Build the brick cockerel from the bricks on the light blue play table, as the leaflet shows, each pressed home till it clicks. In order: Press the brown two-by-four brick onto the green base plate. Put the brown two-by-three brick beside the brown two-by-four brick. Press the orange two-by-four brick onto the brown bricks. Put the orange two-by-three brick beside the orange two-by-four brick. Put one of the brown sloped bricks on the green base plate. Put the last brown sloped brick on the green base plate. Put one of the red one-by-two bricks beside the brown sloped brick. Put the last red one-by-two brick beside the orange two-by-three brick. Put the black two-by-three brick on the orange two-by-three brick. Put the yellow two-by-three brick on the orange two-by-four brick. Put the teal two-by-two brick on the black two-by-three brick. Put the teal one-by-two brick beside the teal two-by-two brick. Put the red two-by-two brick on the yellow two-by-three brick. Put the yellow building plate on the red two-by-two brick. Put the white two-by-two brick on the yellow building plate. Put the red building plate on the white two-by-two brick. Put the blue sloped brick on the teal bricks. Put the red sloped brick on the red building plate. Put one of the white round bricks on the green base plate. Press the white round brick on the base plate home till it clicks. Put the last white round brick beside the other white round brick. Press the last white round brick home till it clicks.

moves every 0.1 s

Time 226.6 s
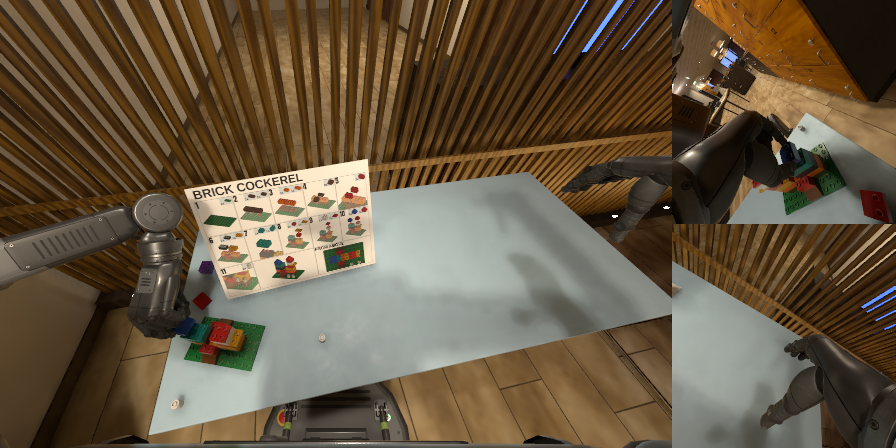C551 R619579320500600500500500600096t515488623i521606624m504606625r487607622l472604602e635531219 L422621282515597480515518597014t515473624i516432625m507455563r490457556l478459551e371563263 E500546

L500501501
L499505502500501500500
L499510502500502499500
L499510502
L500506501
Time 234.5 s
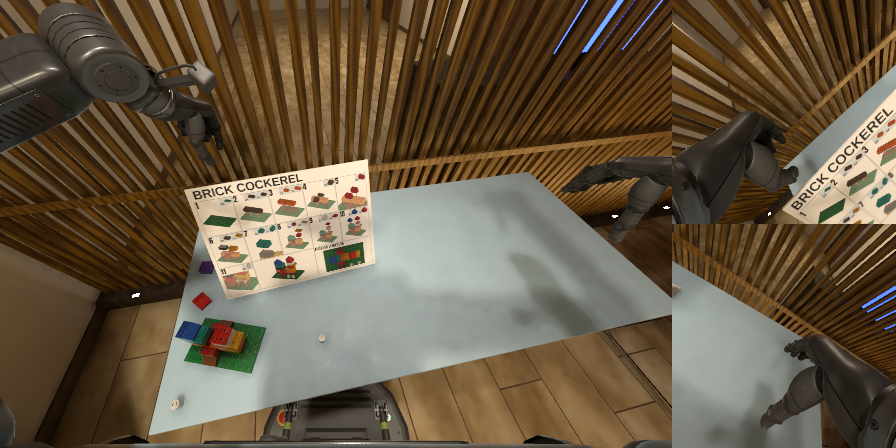C551 R619579320500600500500500600096t515488623i521606624m504606625r487607622l472604602e635531219 L437572354499600500499500400025t515481624i515425625m507456574r490460566l478461559e380539277 E500546

R499496499 L499497499
R499490499e501494499 L500490499e501505503
R500481499e502488499 L500481498e503504504
R500474499501500500500e503485499 L499474498e504500505
R499472499e503485500 L499472499e506496505
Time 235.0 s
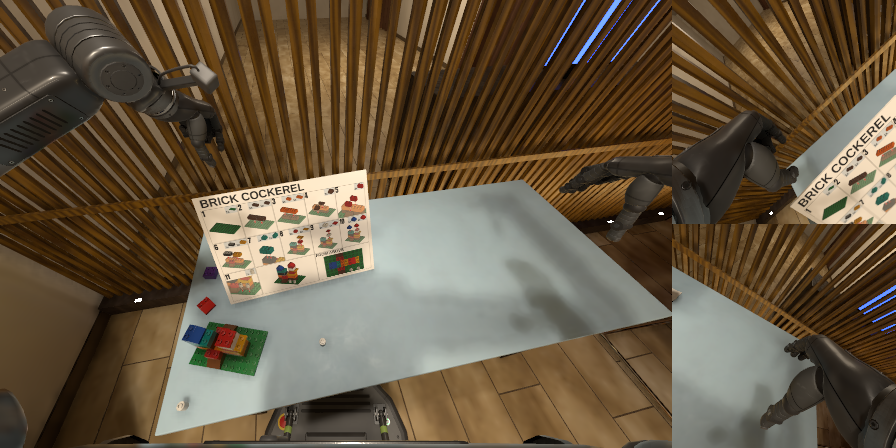C550 R619578323500600500500500600096t515488623i521606624m504606625r487607622l472604602e636534222 L437571357499600500500500400025t515481624i515425625m507456574r490460566l478461559e381547281 E500546

R499474499e503485501 L500475500e506493504
R499477500e503484502 L499477500e505491502
R499478501e503482502 L499478500e505489501
R499477500e502481502 L499478501e505489502
R499477500e502482502 L499478501e506490503
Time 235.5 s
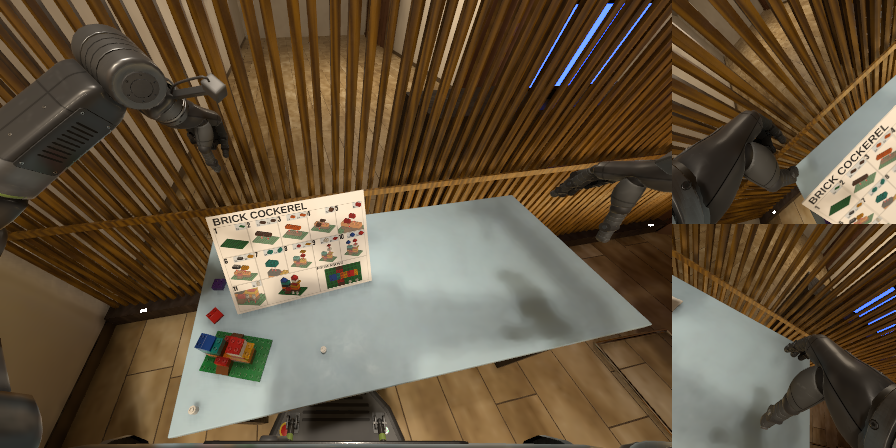C548 R619579327500600500500500600096t515488623i521606624m504606625r487607622l472604602e637537227 L437572362499600500500500400025t515481624i515425625m507456574r490460566l478461559e384554287 E500546

R499478500e502482502 L500480500e506492503
R500484501499500500500e501481502 L499485500e506495502
R500492500 L499493500e506503503
R499498500 Le504505503
L499500500
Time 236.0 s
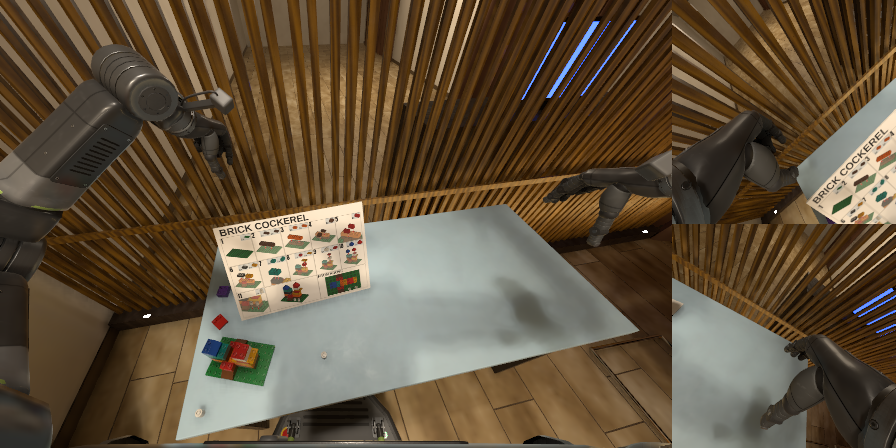C547 R619582330500600499500501600096t515488623i521606624m504606625r487607622l472604602e637539230 L437575364499600500499500400025t515481624i515425625m507456574r490460566l478461559e386562291 E500546

hold
hold
hold
B498500501
B490501506
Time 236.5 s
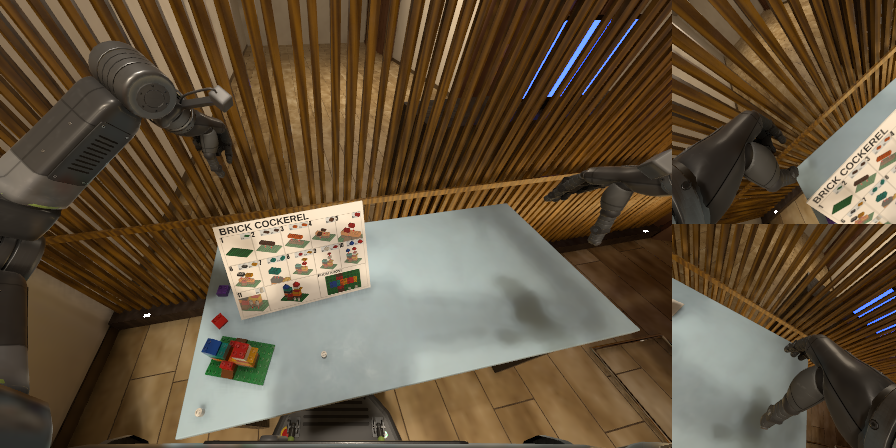C547 R619581329500600499500501600096t515488623i521606624m504606625r487607622l472604602e637539229 L437575364499600500499500400025t515481624i515425625m507456574r490460566l478461559e386562291 E500546

B476502515
B463502523
B452503529
B446503532
B444503533
